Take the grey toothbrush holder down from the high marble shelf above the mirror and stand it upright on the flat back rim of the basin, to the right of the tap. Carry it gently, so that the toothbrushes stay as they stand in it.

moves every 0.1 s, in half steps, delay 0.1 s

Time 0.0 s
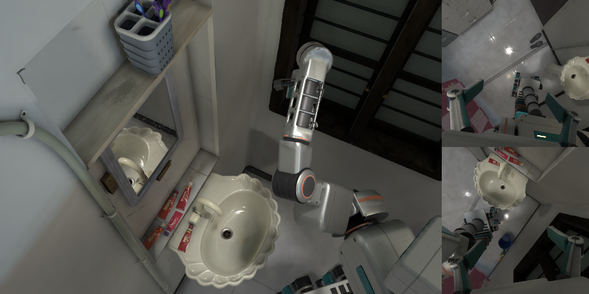C560 R559757425500600500472500596144e544734353 L548757193500600500472500596144e616735167

hold
R500498500 L500498500
R500492500e507488496 L500494500e500494500
R500486500e507482496 L500486500e500486500
R500480500e503476497 L500480500e499480499
R500478500e499478499 L500478500e499478499
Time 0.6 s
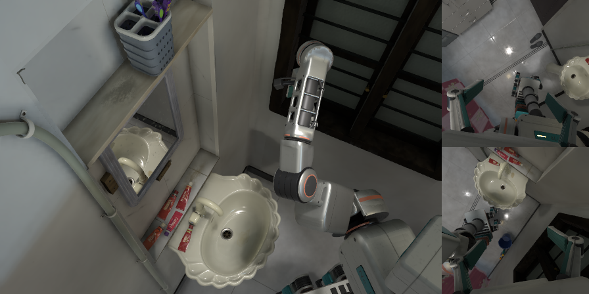C560 R559756425500600500472500596144e545732352 L548756193500600500472500596144e616734168

R500480500e499478499 L500478500e499480499
R500484500e500482500 L500482500e499484499
R500488500e500488500 Le500490500
R500494500
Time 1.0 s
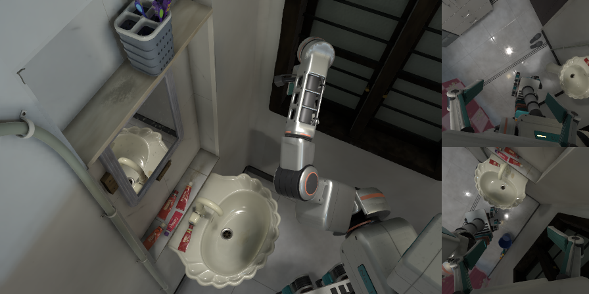C560 R559753425500600500472500596144e545729352 L548752193500600500472500596144e615730167

hold
hold
R493498499500500503500
R486496500500502506500
R470494499502504513500
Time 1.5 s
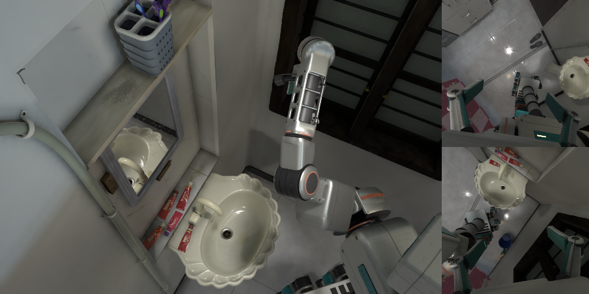C560 R558752425500600500472500596144e545728352 L548752194500600500472500596144e615730167

R453492500502508518500
R434486500502510527500
R417480501504512534500
R404474500504514540500
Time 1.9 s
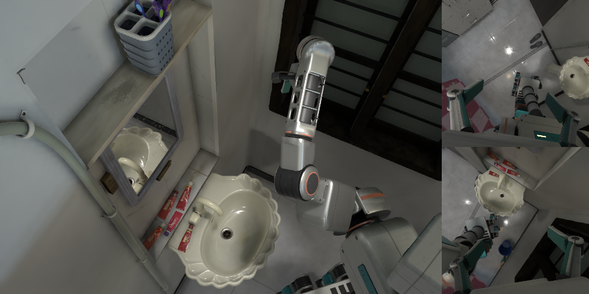C560 R551751425490600501476496597144e545728352 L548752194500600500472500596144e615730167

R397468499504516542500e493508487
R392458497505518544500e495506485
R394450496504518545500e494508483
R395442494504516545500e490512485
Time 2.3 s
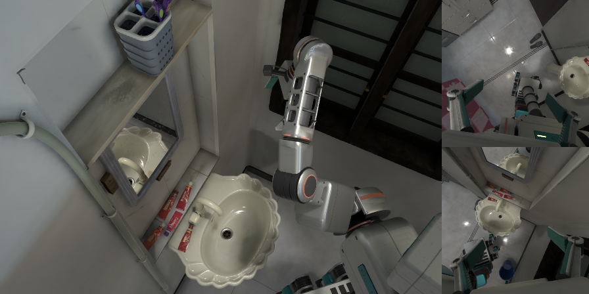C560 R537747425471595505485490598144e544729351 L548752194500600500472500596144e615730167

R395436494505516547500e484516488
R397428493505516547500e480520489
R398422491505516547500e476524494
R402416490504516545500e472528498
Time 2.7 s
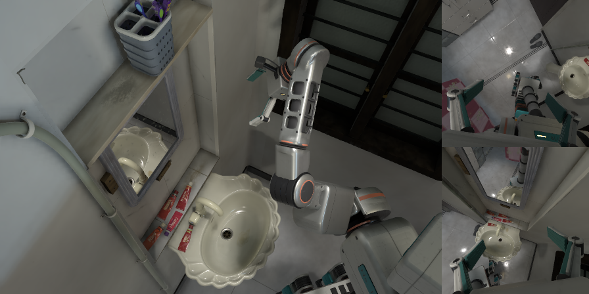C560 R516735424445583513500485599144e541731348 L548752194500600500472500596144e615730167

R405410490504516545500e469532501
R411406490504516545500e466534507
R413400490505516547500e466536509
R419396487505516547500e469534512
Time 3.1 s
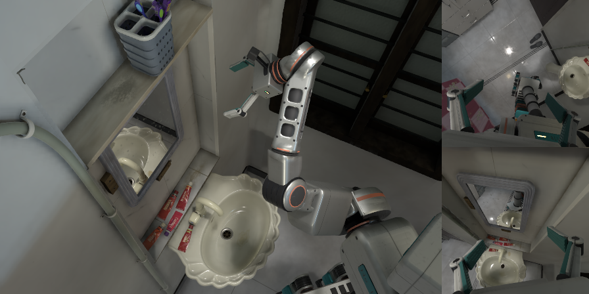C560 R500720422428566521514484598144e537736349 L548752194500600500472500596144e615730167

R422390484505518547500e468538519
R427386484505518547500e464540532
R433384481505516547500
R437382479505516547500
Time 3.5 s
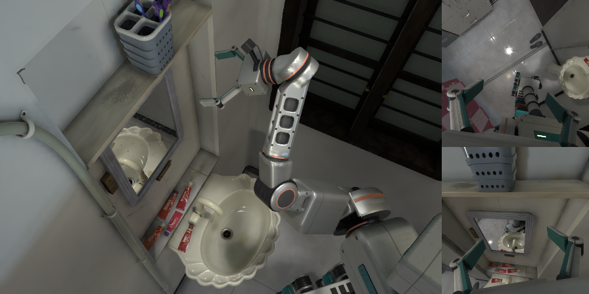C560 R486701419416545531528487595144e532742352 L548752193500600500472500596144e615730167

R444380477505516547500
R450380474507516545500
R457384476507514545500
R465400478507512539500
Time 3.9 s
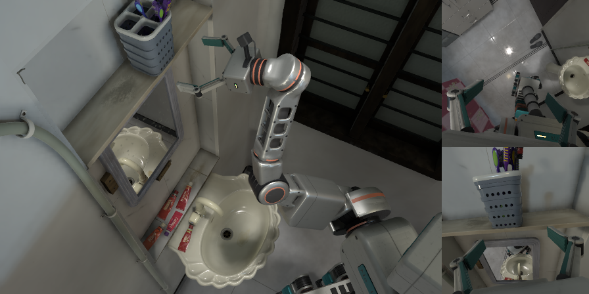C560 R476681416411522541540493591144e528745358 L548752194500600500472500596144e615730167

R475416482505510532500
R484440488503506523500
R490460493503504517500
R496478499
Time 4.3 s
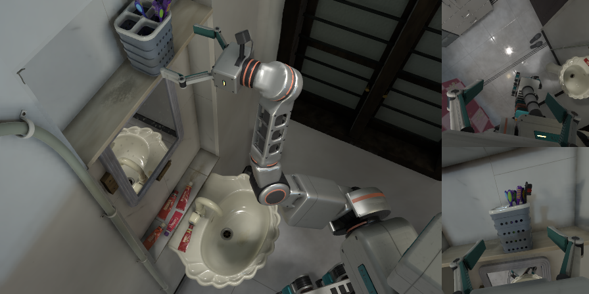C560 R470666412412504547547499588144e529744357 L548752194500600500472500596144e615730167

hold
hold
hold
hold
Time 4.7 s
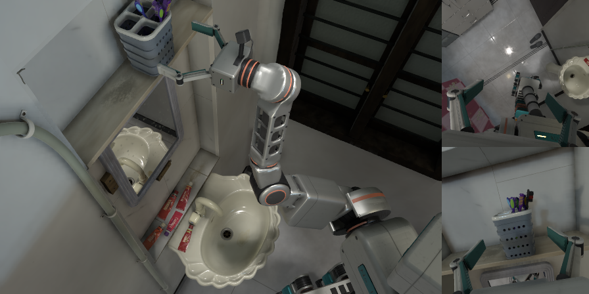C560 R470664412412500547547500588144e529744356 L548752194500600500472500596144e615730167

hold
R494500503
R486498506
R472498515
R459496519500500500482
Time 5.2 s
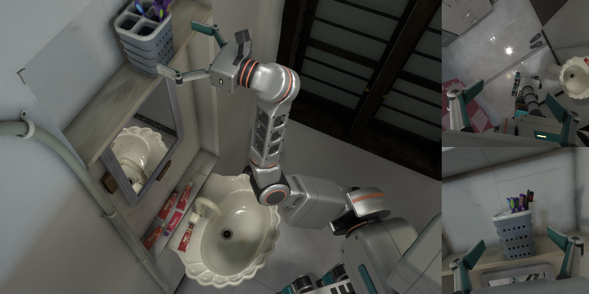C560 R469664412412500547547500588144e529744357 L548752193500600500472500596144e615730167

R450496527
R444498530
R444500530
R448500528
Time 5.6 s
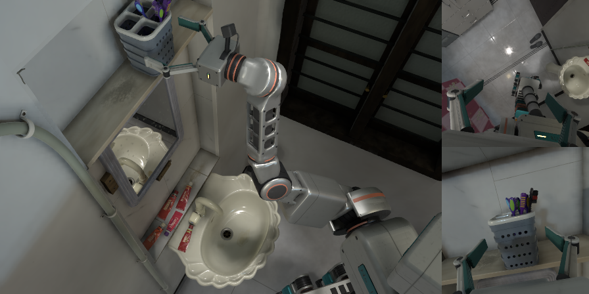C560 R461663416412501547547500588128e530743360 L548752194500600500472500596144e615730167

R461498521
R473500513
R486500506
R493500502
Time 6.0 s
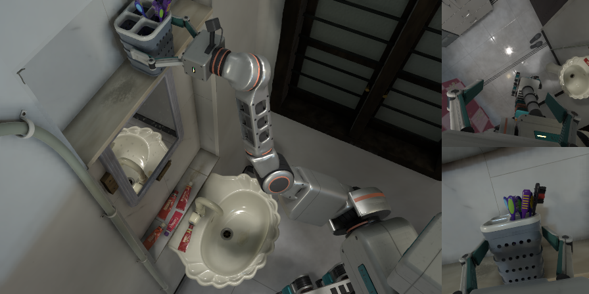C560 R454663420412500547547500588126e532741364 L548752194500600500472500596144e615730167

hold
hold
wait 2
R499498499500500500485
hold
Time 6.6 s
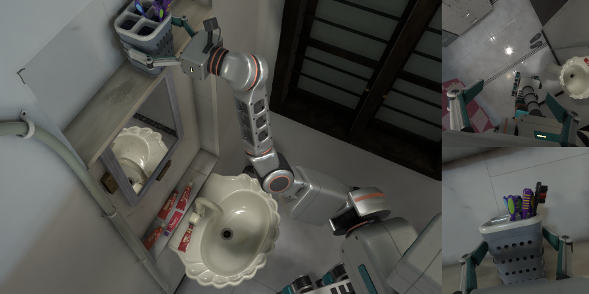C560 R453663420412500547547500588126e532741364 L548752194500600500472500596144e615730167

hold
hold
R500500500500500500497
hold
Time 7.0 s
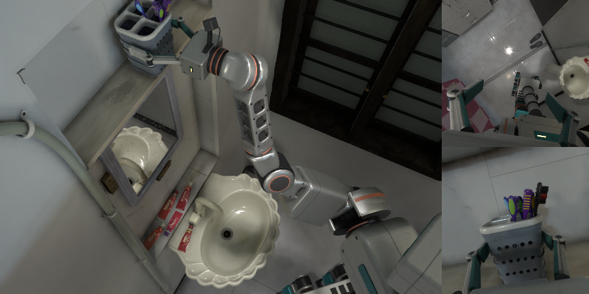C560 R453663420412500547547500588111e532740364 L548752194500600500472500596144e615730167

hold
hold
R500500500500500500491
hold
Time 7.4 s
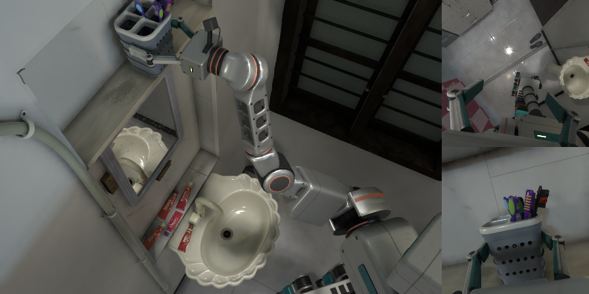C560 R453663420412500547547500588109e532740364 L548752194500600500472500596144e615730167

hold
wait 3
R499498501
R499494501
R500490500
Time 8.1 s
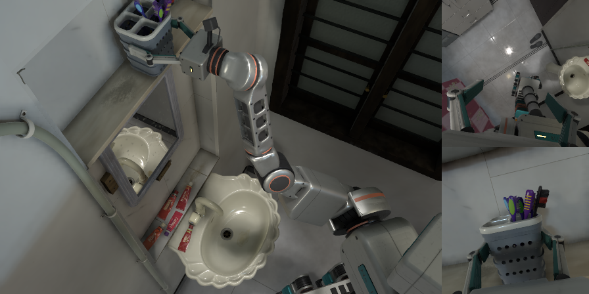C560 R452663420412500547547500588108e532740364 L548752194500600500472500596144e615730167

R501484499
R501482499
R501484499
R500486500
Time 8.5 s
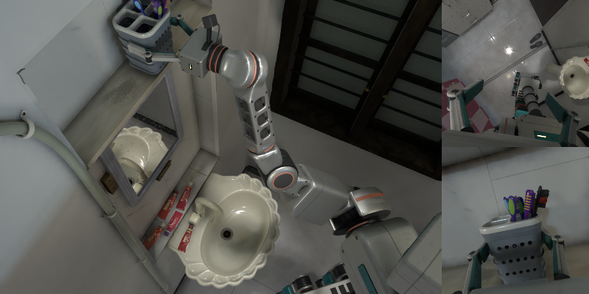C560 R452660420412500548548500588108e534738365 L548752193500600500472500596144e615730167

R500490500
R500492500
hold
hold
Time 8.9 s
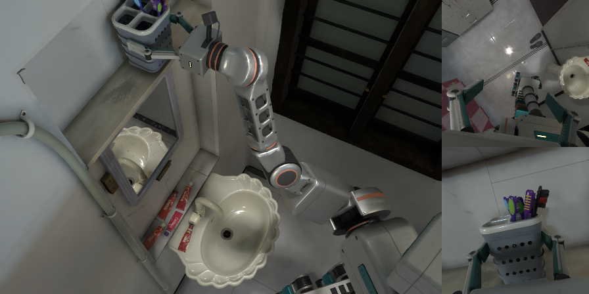C560 R452659420412500547547500588108e536736366 L548752194500600500472500596144e615730167

R500498500
hold
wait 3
R503500500
R503500500500500503500
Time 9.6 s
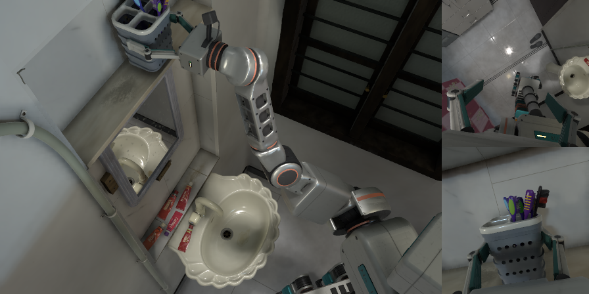C560 R452659420412500547547500588108e537735366 L548752194500600500472500596144e615730167

R506500500499500504500
R506500500499500504500
R508498500499500507500
R511498500497500509500
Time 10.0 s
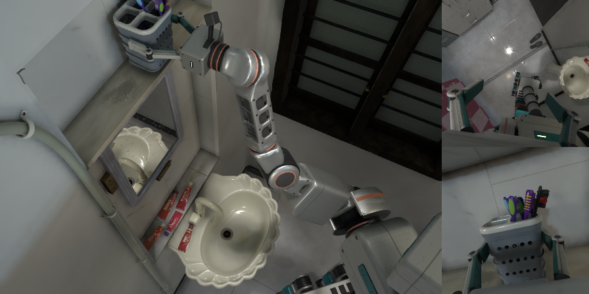C560 R453659421412498547547502588108e535737365 L548752194500600500472500596144e615730167

R513498498497502509500
R514498497497502509500
R518498495e486518495
R524500492499500504500e487518493
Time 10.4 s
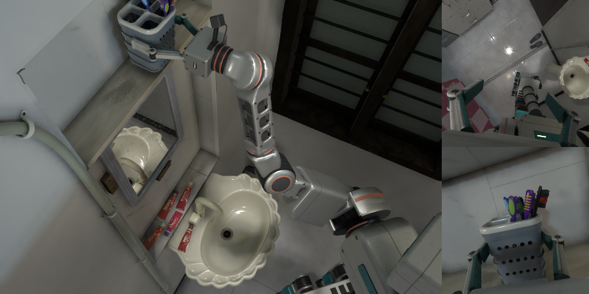C560 R455658420412494548548506588108e533740363 L548752194500600500472500596144e615730167

R528498488
R528498485
R529498484
R531500482
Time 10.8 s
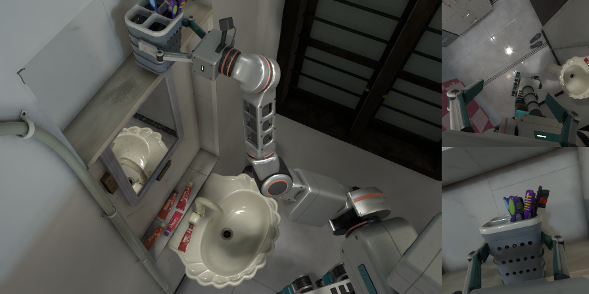C560 R460658418412493548547507588108e531742362 L548752194500600500472500596144e615730167

R531500482
R529500484
R531498485500500500500
R531498485
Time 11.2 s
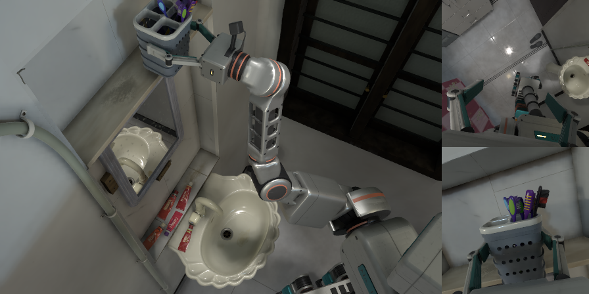C560 R465658415412493548547507588108e530743359 L548752194500600500472500596144e615730167

R531498482
R529500484
R529500484
R529500484
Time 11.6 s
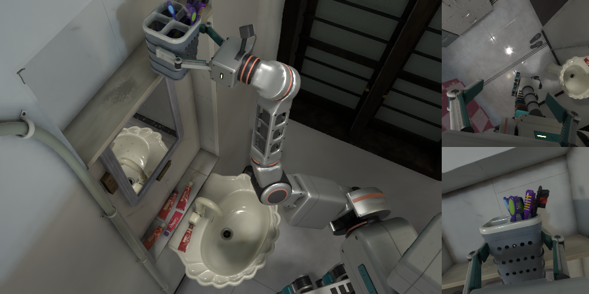C560 R470658413412493548547507588108e530743357 L548752194500600500472500596144e615730167

R529500484
R532500484
R532500484
R534502485e498504493
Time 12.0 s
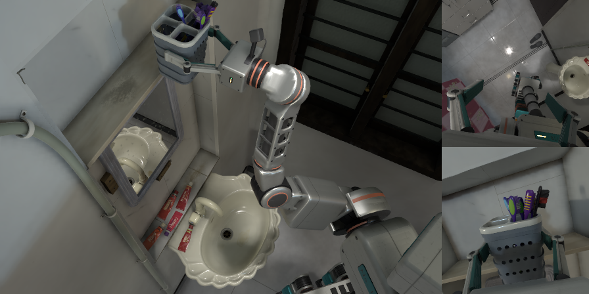C560 R476659410412493548547507588108e530744354 L548752194500600500472500596144e615730167

R534508488
R534514493
R531520499500498500500
R527524504
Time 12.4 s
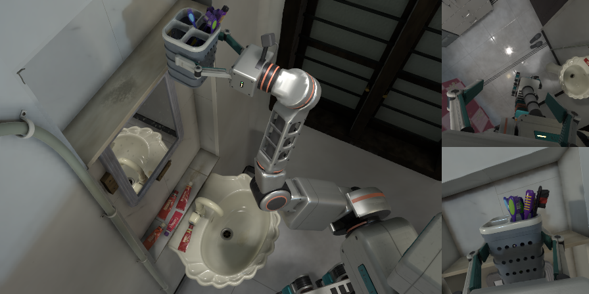C560 R481660408412493548547507588108e529745352 L548752194500600500472500596144e615730167

R523532511499496499500
R522538518
R519544524499496499500
R516548526
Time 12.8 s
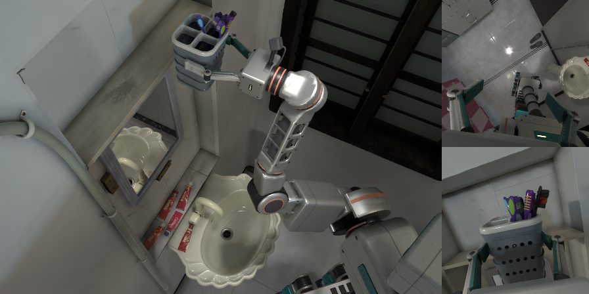C560 R486666410411493546545507589108e527747351 L548752194500600500472500596144e615730167

R515550531499496499500
R515552531499496499500
R516552532499496499500e485526513
R516552529499496499500
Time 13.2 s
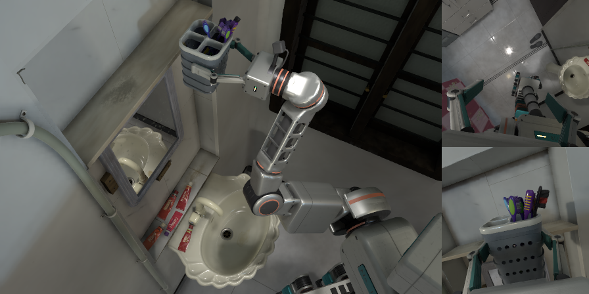C560 R488675415410493544543508590108e525752352 L548752194500600500472500596144e615730167

R515552531499496499500
R515550531499496499500
R515548528499496499500
R515544525
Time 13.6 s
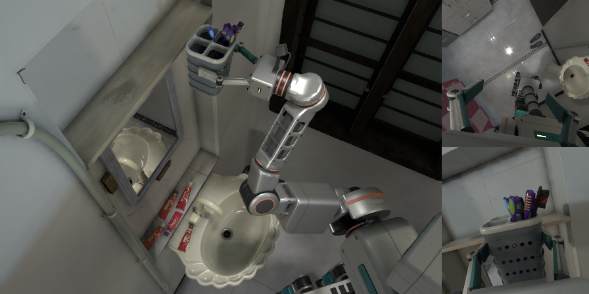C560 R491684420409494541541508591108e522756354 L548752194500600500472500596144e615730167

R512540522499496499500
R509534520
R507528515
R507522513
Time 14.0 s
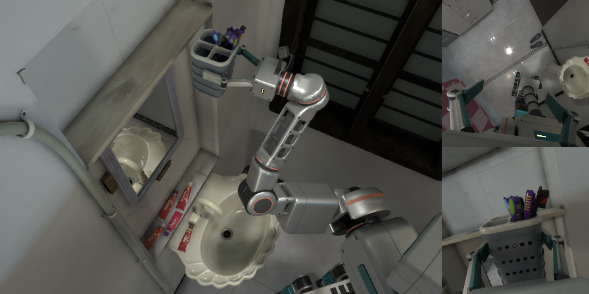C560 R493690424408494540539508592108e521758354 L548752194500600500472500596144e615730167

R506514508
R503508506500498500500
R503504503
hold
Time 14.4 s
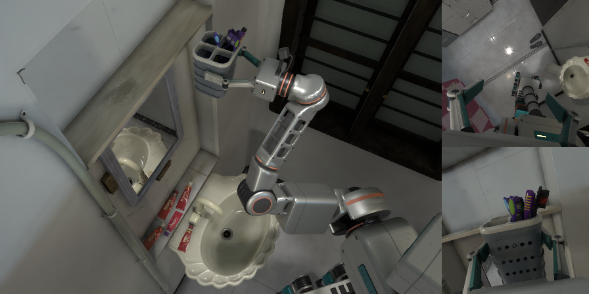C560 R494693425408495539539508592108e520760355 L548752194500600500472500596144e615730167

hold
hold
R500500500
R500504503
R503510506
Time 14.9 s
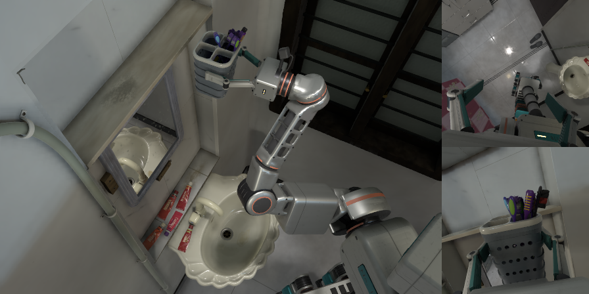C560 R494693426408495539538509592108e520759355 L548752194500600500472500596144e615730167

R506514508
R507520513500498500500
R507526515
R509534520499496499500
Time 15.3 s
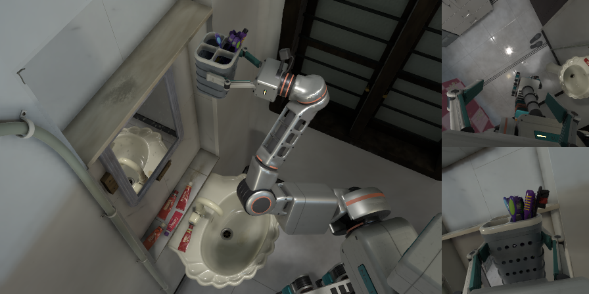C560 R495696427408494538538509592108e520760355 L548752194500600500472500596144e615730167

R512540522e495512514
R513544527499496499500
R515548528
R516550529500496500500
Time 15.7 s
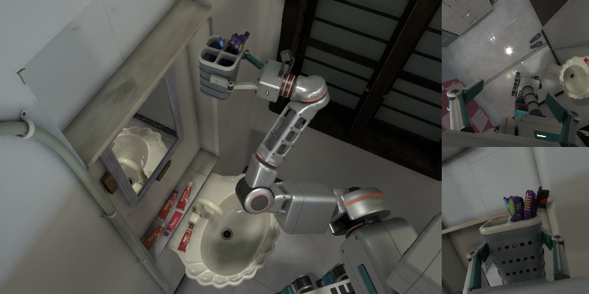C560 R497703431407495536536509593108e519762357 L548752193500600500472500596144e615730167

R516552529500496500500
R516552529499496499500
R515552531499496499500
R515552531499496499500
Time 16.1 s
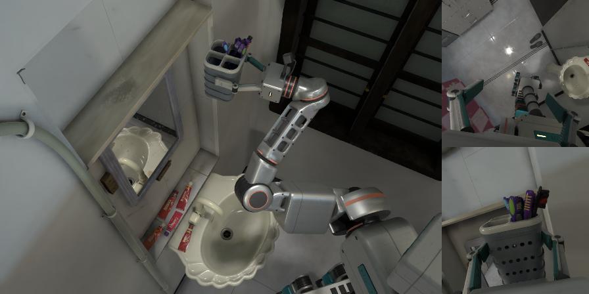C560 R500712436406495534534509594108e519764359 L548752194500600500472500596144e615730167

R516552532499496499500
R518552531499496499500e506484506
R516550529499496499500e515464493
R516550526499494499500e522450482
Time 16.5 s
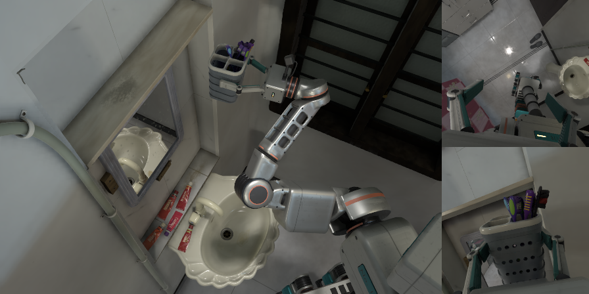C560 R503721442405495532531510594108e519763361 L548752194500600500472500596144e615730167

R515552528e526446484
R515554528499496499500e522454494
R513554527e524454498
R513556527499496499500e527452504
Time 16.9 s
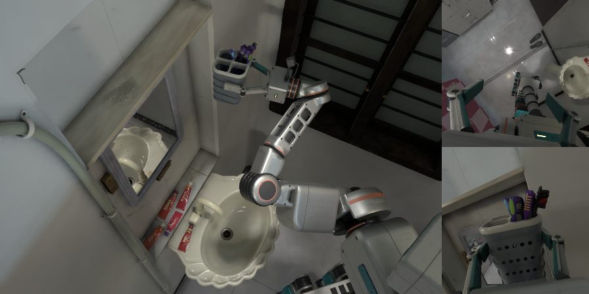C560 R505730447404495529529510595108e523755359 L548752194500600500472500596144e615730167

R513556524e526458508
R513556524499496499500
R512556522
R512558522499498499500e522468521
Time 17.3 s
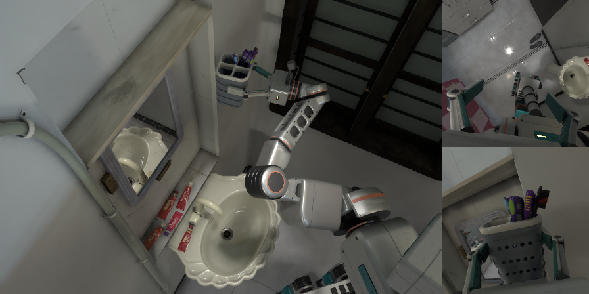C560 R507740451404496527526511596108e527748360 L548752193500600500472500596144e615730167

R510558521499498499500e532456519
R512556517e533458520
R510558515499498499500e525472526
R509560514499498499500e516484532
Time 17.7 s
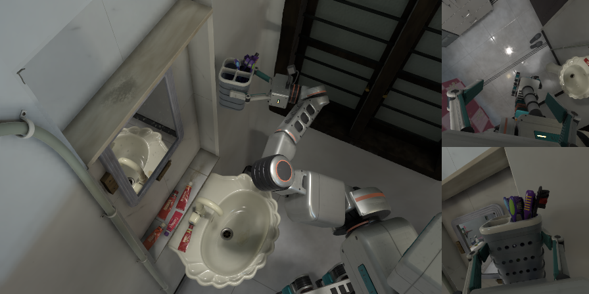C560 R509750455404496526525511596108e531742364 L548752194500600500472500596144e615730167

R505562515
R506560514499498499500
R506560511
R507560510
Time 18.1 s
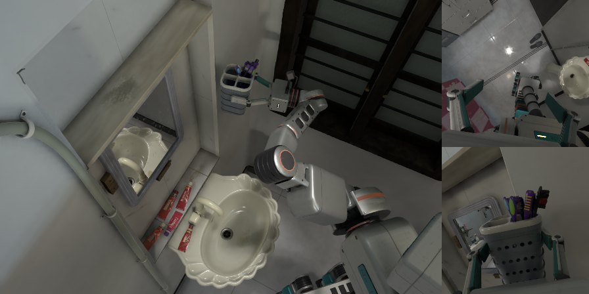C560 R510761457403496525524512596108e533739370 L548752194500600500472500596144e615730167

R506562508501498499500
R503562508
R503562506499498499500
R503562506e525486538
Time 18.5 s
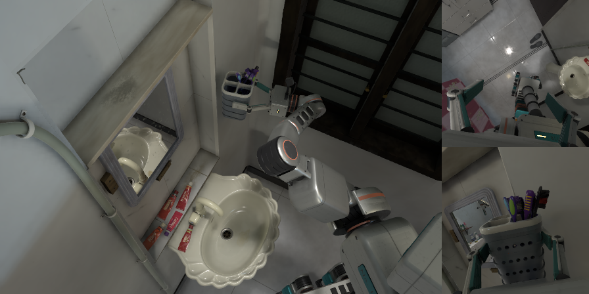C560 R511772459403497524523511597108e536738376 L548752194500600500472500596144e615730167

R503560503e536476540
R501558501e534480540
R501554501e521494536
R500548500e509504531
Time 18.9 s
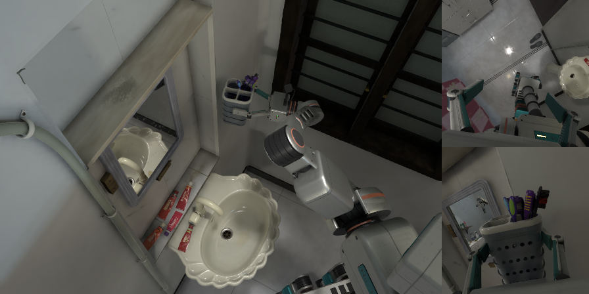C560 R512782459403497524523512596108e541735383 L548752194500600500472500596144e615730167

R500540500
R500532500
R500524500
R500518500
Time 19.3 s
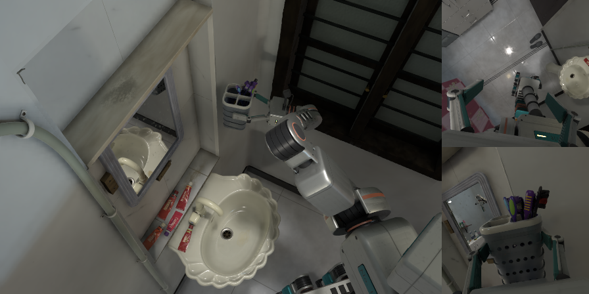C560 R511789459403497524523512597108e542736388 L548752194500600500472500596144e615730167

R500512500
hold
hold
hold
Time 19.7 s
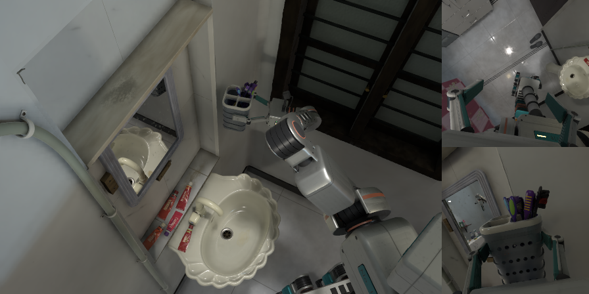C560 R511791459403498524523512596108e542737390 L548752194500600500472500596144e615730167

R501502499
R500506500
R500512500
R500516500
R500524500
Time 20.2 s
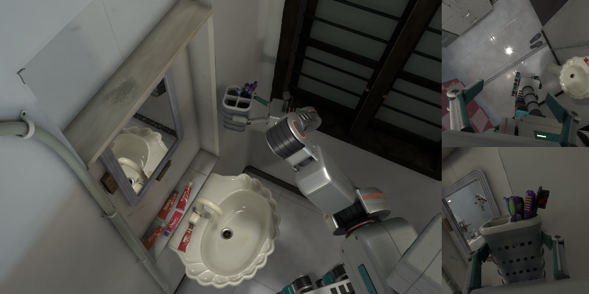C560 R511792459403498524523512596108e542737391 L548752194500600500472500596144e615730167

R500532500
R500540500
R500546500
R500552500499500499500
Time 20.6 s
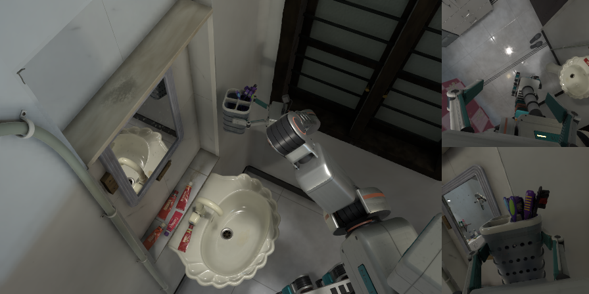C560 R511797459403497524523512596108e543738395 L548752194500600500472500596144e615730167

R500556500
R500560500
R500562500
R499562499
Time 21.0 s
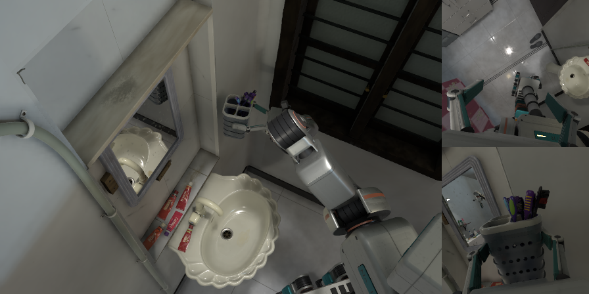C560 R511807459403498524523513596108e545741402 L548752194500600500472500596144e615730167

R498562496
R497562494
R496562493
R494560492499500499500
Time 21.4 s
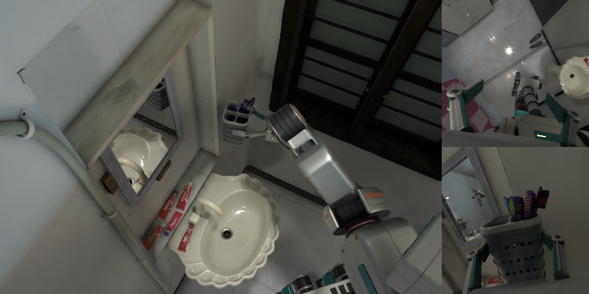C560 R511817459403498524523513596108e547747410 L548752194500600500472500596144e615730167

R493560490499502499500
R493560487
R490560485500502497500
R488558483500502497500
